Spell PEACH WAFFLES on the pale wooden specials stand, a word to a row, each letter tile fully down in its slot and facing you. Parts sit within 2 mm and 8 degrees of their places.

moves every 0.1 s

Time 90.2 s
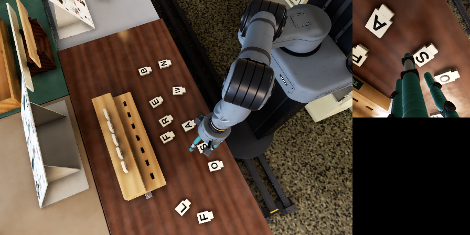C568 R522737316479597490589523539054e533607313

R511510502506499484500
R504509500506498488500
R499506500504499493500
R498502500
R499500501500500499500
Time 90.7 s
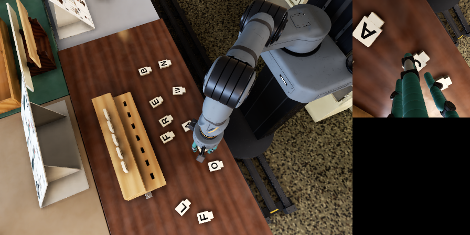C568 R525742316500600500591500541054e525609315

hold
hold
R500507499
R501513499501499500500
R501513499
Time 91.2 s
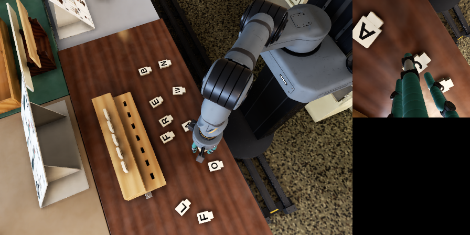C568 R525745317500600500591500542054e524612314

R500509500500500500482
R500505500
R500503500
hold
hold
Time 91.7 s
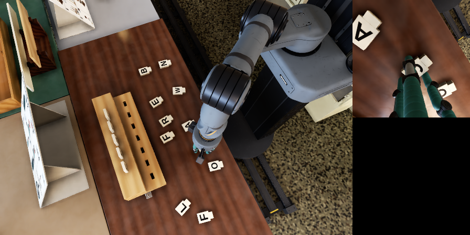C568 R525748316500600500591500542043e524615313

hold
hold
R500501500500500500504
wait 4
R500494500
R499487500499500501500
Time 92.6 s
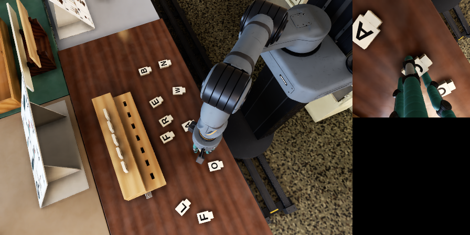C568 R525747316500600500591500542042e524614314

R495486503495500505500
R490488506491500511500
R482489512490500515500
R475488517491500516500
R470489522492500516500e500505520
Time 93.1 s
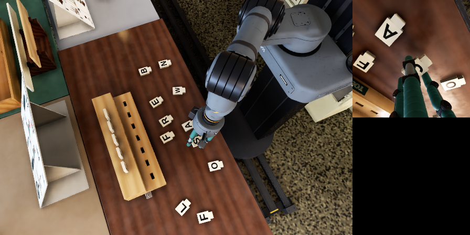C568 R518740321480597486588524540042e526610319

R466489525493500517500e503508529
R462489527493500517500
R460490529494501517500
R459491529494501517500
R458491529493501517500e490518547
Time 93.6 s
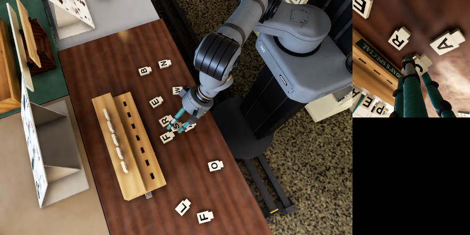C568 R495733338449582474575557535042e522617336

R457492529492501517500
R458492530492501517500
R459493527493502517500
R460493524493502517500
R462494522493502517500
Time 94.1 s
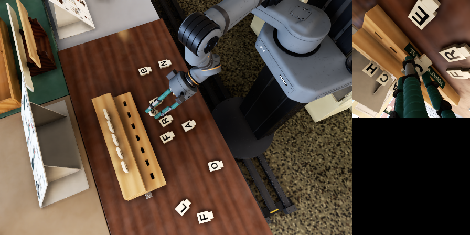C568 R475729351428561467555580525042e514629363

R464495522492502517500
R466495520492501517500
R467496518493501517500
R469497515493501516500
R472497512493501516500
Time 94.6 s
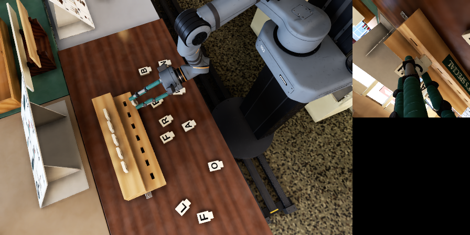C568 R455726363411527462525596511042e511647384

R474498509493501517500
R477500505493501516500
R484501502494500512500
R490501499496500509500
R495500499
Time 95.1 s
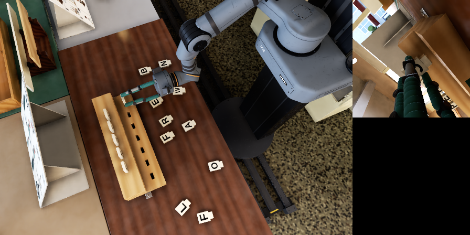C568 R446726365408500462500600501042e515666393

R498500500499500501500
hold
hold
hold
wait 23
R500503502500501500500
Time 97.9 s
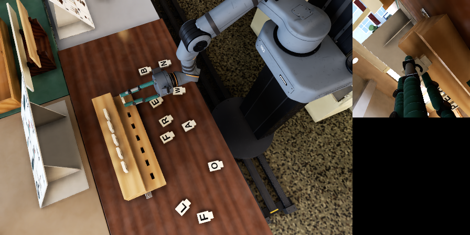C568 R446726365408500462500600500042e515667393

R499506505
R499507504
R499506501
R500508500
R500509500
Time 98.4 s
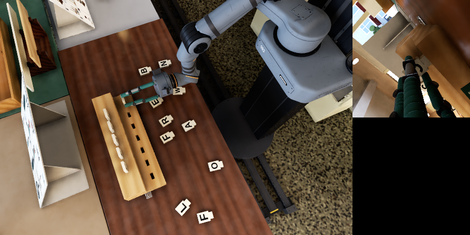C568 R446730366407500462500600500042e516671394

R500511500
R500511500
R501507500
R501502500
hold
hold
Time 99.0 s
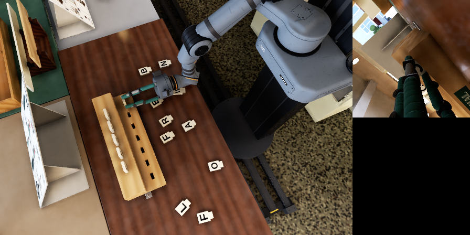C568 R446733366407500462499600500042e517675395

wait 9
R500502500500500499515
R500502500500500499507
hold
R500500500
R504499501
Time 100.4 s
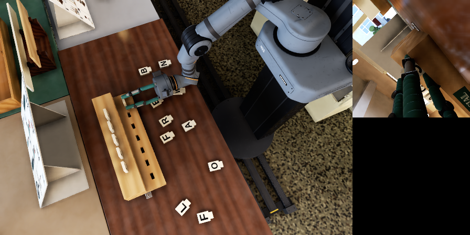C568 R445734366407500462500600500049e517675395

R511498505
R515497507501500498505
R513497505505498492500
R509497502508497487500
R508497501508497485500
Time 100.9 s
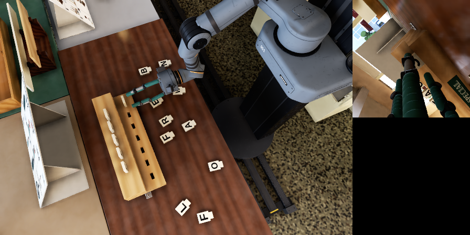C568 R452733369409513461512599507054e514664395

R508498501508497484500e475457497
R509498501508498484500
R509498500508498484500
R510498501508498484500
R511498500508498484500
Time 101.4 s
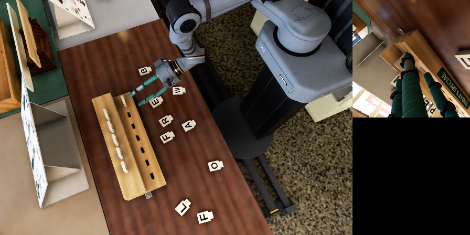C568 R457732369419545462540589522054e503641393

R511499500509499484500
R511500500510499484500
R512501500509499484500
R512501500509498484500
R512502500510498484500
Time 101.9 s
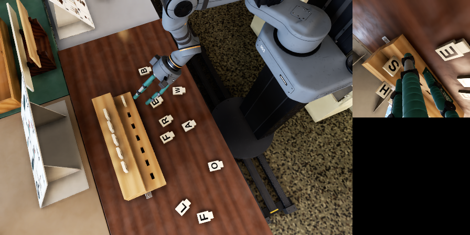C568 R463732369436570469561571535054e499620388

R511503499510499484500
R511504499510499484500
R510504500510498484500
R510505500510498484500
R509507500510499484500
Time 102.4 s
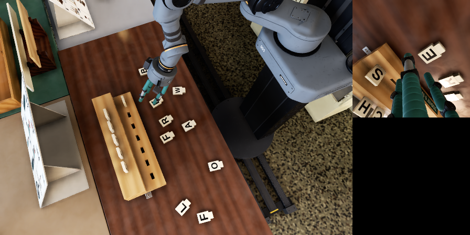C568 R469734369463592484578540549054e498607381

R508509500509499484500
R507511500509499484500
R507513500508499484500
R506513500506499485500
R504511501505499488500
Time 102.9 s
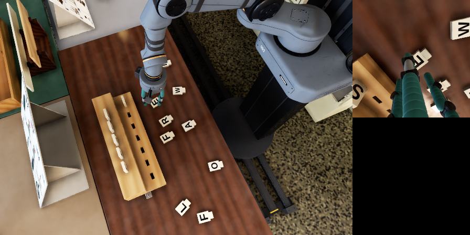C568 R472739369489599497583511554054e494609375

R502508501503499492500
R501504500502500496500
hold
hold
R500506501499500501500
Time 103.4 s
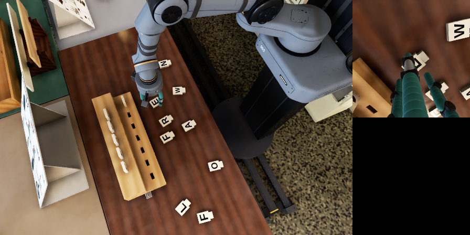C568 R473742369500600501583499555054e492612374

R500512500
R500513500
R500509500500500500482
R500505500
R500503500
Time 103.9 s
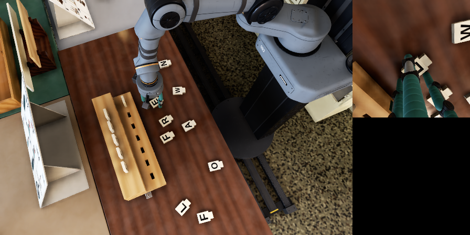C568 R473747369500600500583500555046e491617374

hold
hold
hold
hold
R499501500500500500504
hold
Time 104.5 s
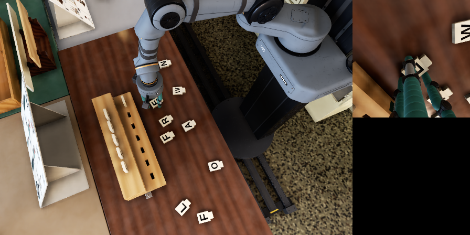C568 R473747369500600500583500555042e491617374

R500501500
hold
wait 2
R500494500
R500488500499500502500
R498486499497500507500
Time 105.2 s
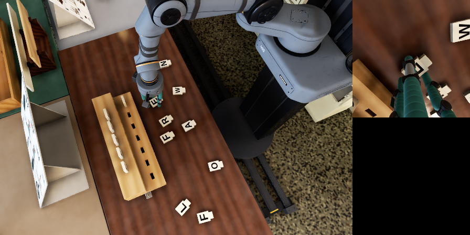C568 R473744369497600499583503555042e492614374

R496487498495501513500
R495488498494502516500e521490511
R495488496492502516500
R492487492491502516500
R491488491491501515500
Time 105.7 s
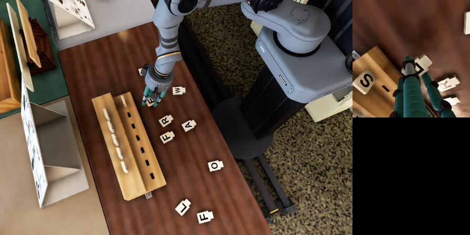C568 R469737366467594487580535550042e501609379

R490488491491501515500e515504509
R490488491490501515500
R490487492490501516500
R489488491490501516500
R488489490491501515500
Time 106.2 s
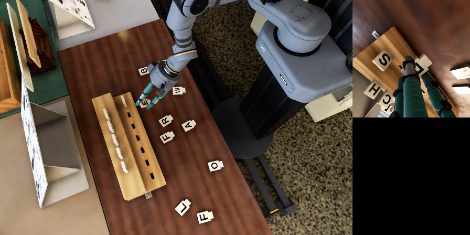C568 R464730362442577473566564539042e507614382

R488489490491501515500
R488489490490501516500
R488491490491500517500
R489492491491500517500
R489493491491501516500
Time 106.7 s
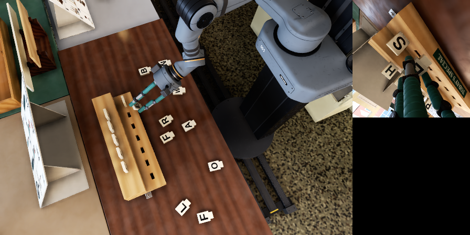C568 R458725357422551463544586525042e512627382

R490495492491501516500
R491497493492501516500
R491498494492501516500
R492500494492502516500
R493503495492503516500
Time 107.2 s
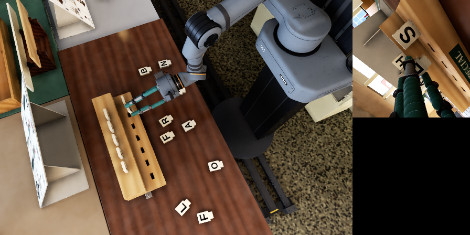C568 R453724353411519459516598510042e519648383

R495505496492503516500
R496505498493502512500
R498505499494502508500
R499503500
hold
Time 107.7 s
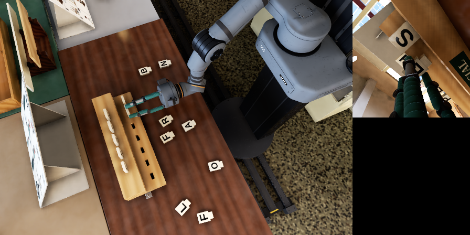C568 R451726352408499462500600500042e526668384

R500500500500500500500
hold
hold
hold
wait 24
R499503502500501500500
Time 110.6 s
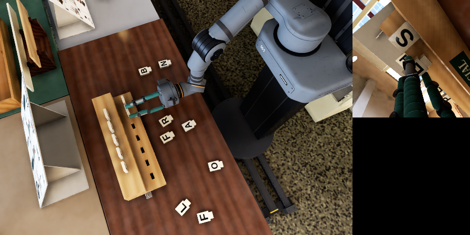C568 R451726352408499462500600500042e526668384

R498506504
R499507503
R500507501
R500508500
R500509500
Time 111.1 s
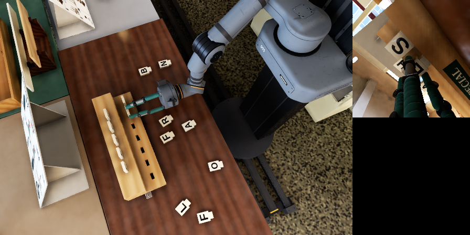C568 R451730353407499463499600500042e527672385

R500510500
R500511500
R500507500
hold
R501501500501500499500
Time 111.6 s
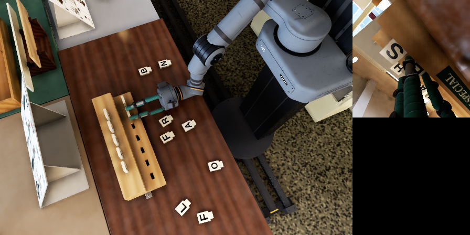C568 R451733353407499463499600500042e527676386

hold
hold
hold
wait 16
R500502500500500499515
R500502500500500499507
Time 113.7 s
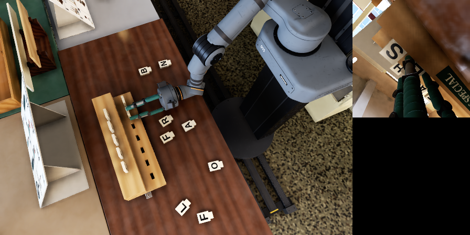C568 R451734353407500463500600500046e527676385

R500501500
hold
hold
R505499502
R513498506500500500505
R515496505503499497500
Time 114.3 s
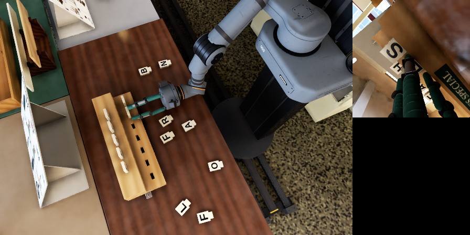C568 R454734354407501463501600500051e528675386

R511495500507498491500
R507495495510497486500
R506496492511496485500
R507497489510496485500
R509497487510497485500
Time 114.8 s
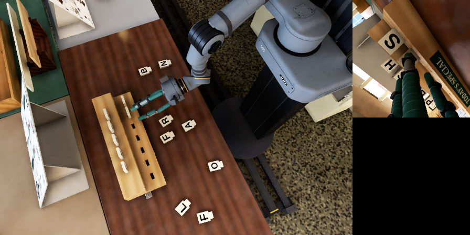C568 R459731352413528460523596517054e521651380

R510498484510497485500
R511499481510496485500
R512499479510496484500
R512499477510496484500
R513500474510496484500
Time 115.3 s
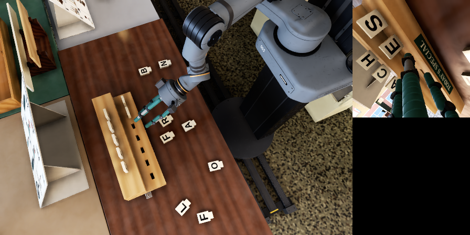C568 R464730343426556462545583534054e516628368

R515501473509495484500
R516501471509495484500
R516501469509495484500
R516501467508495483500
R517502467508495483500
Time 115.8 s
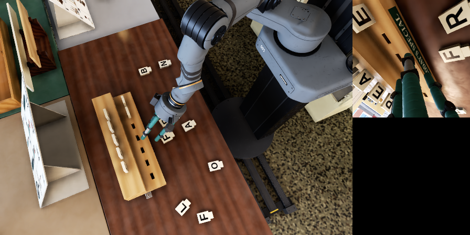C568 R472731327450581468562559551054e514612355

R517502466508495484500
R518502465508496484500
R518503464509496485500
R518503461510495486500
R520504459510496487500e496501447
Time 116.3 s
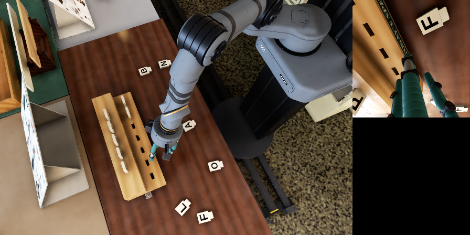C568 R482732305482596480570527566054e512607337

R521505456510497488500e504508450
R521505458510498491500e511515455
R520504456509498494500
R519506454507499497500
R520507452504500498500
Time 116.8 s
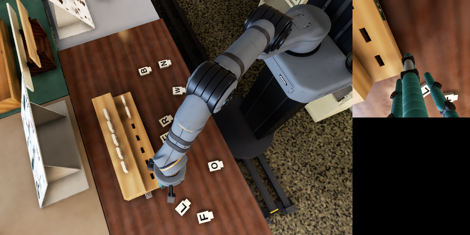C568 R492735283498600495570505571054e518616312

R520509452502500499500
R518510452
R516512457500500500500
R511512469501500500500
R506510482
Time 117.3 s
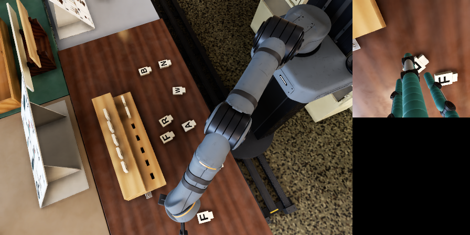C568 R502740259500600500570500571054e528633298

hold
hold
hold
hold
hold
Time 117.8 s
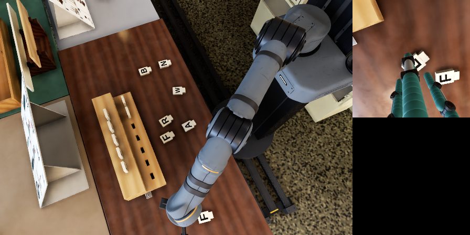C568 R502742256500600500570500571054e529635297

R500507499
R499513500500501500500
R499513500
R499509500500500500482
R500505500
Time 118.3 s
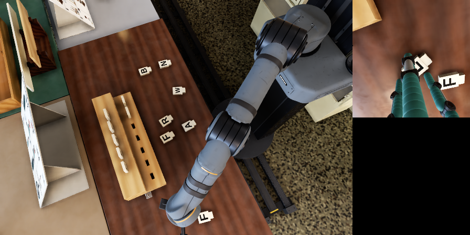C568 R502747256500600500570500571053e530641297

R500503500
hold
hold
hold
hold
R500501500500500500504
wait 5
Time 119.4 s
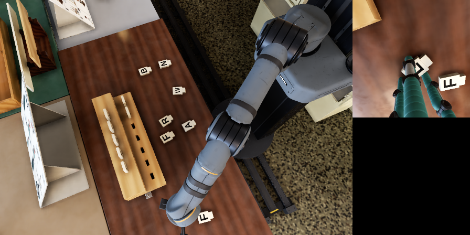C568 R502747256500600500570500571042e530642297

R500494500
R500488500499500501500
R498483502494500501500
R496482507489500502500
R491482515486501504500
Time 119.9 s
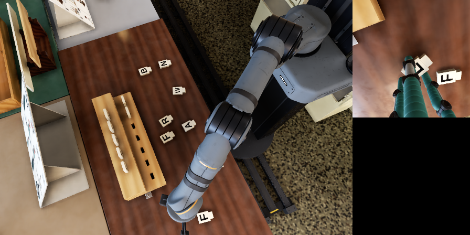C568 R502742256498600494570506571042e527628300

R489483521485503505500
R486484526486504508500
R483485531488504510500
R481486534489505512500
R480487537490506513500e497485524
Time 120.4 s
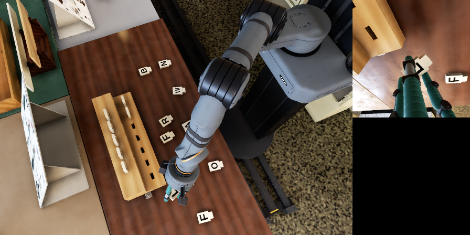C568 R493732272478592468571538560042e523611318

R479489539492506514500
R478490539494506515500
R477491540495506516500
R477491541495506517500
R477492542495507517500
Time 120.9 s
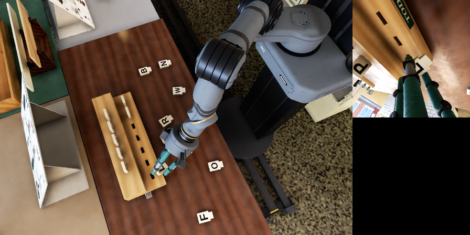C568 R482726294450577460562564546042e521611327

R476494543495507517500
R476495542494506517500
R476496542494506517500
R477497541493506517500
R478498538492505516500
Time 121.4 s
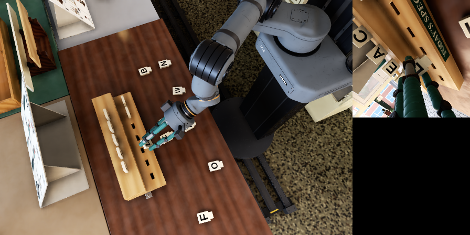C568 R470723316427556461546583533042e519626338

R479499535492505516500
R481500531492505516500
R483502527491504516500
R486504523490503515500
R489505519490503515500
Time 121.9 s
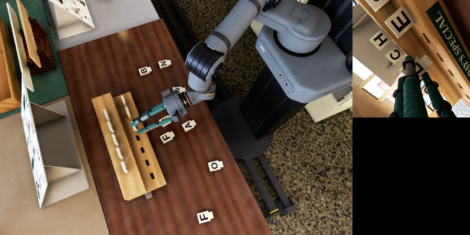C568 R460723333411526461521596516042e519649355

R491506513490502514500
R494506507491501511500
R497505503493500508500
hold
hold
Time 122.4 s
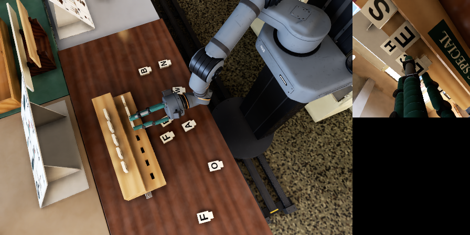C568 R457726339408500462500600500042e523667364

R500500500
hold
hold
hold
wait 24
R499504503500501501500
